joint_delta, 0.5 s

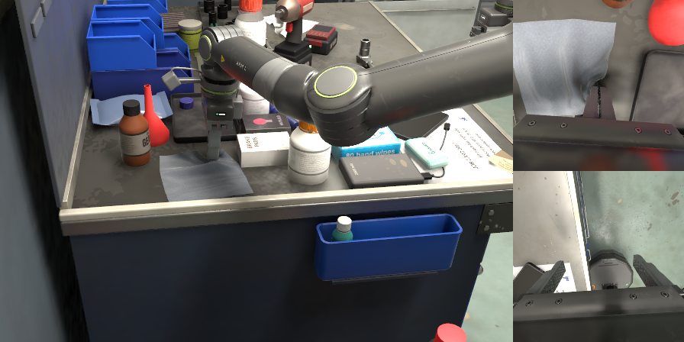R joints 60 -21 57 -5 -115 28, 596 65 992, 0 0 -100, 0 -100 0, 110. L joints 15 66 58 57 -89 64, 414 717 916, -2 10 -99, 100 0 -2, 2. Torso joints 760. Camera -534 794 1496, 82 -14 -55, -15 -99 3

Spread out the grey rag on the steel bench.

R498501503500498499500 L356608619648538563501
